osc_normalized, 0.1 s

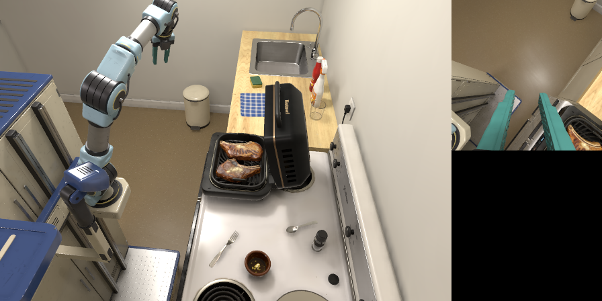R 557 -311 523, 26 27 -93, 55 -83 -8, 33. Camera -516 -683 1144, 70 7 -71, 11 -99 0

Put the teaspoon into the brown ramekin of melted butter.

[-0.001, -0.111, -0.036, -0.070, -0.012, -0.095, 0.16]
